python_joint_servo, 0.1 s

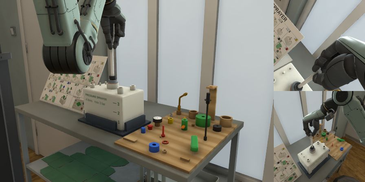R joints -84 10 126 -3 -96 6, 124 511 333, -1 7 -100, 22 97 7, 0, tips 19 47 148, 31 68 150, 8 64 149, -13 52 67. Torso joints 813. Base. Camera 301 -458 385, -7 97 -24, 100 7 -1
arm.servo_j([-1.468, 0.179, 2.197, -0.059, -1.667, 0.100])
arm.gripper.move(0.000)
arm.move_thumb(0.019, 0.047, 0.148)
arm.move_index(0.031, 0.068, 0.150)
arm.move_middle(0.008, 0.064, 0.149)
arm.move_ring(-0.013, 0.052, 0.067)
torso.move(0.813)
base.move(0.000, 0.000, 0.000)

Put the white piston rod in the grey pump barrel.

arm.servo_j([-1.467, 0.164, 2.191, -0.058, -1.641, 0.101])
arm.move_thumb(0.021, 0.055, 0.145)
arm.move_index(0.029, 0.060, 0.148)
arm.move_middle(0.008, 0.062, 0.148)
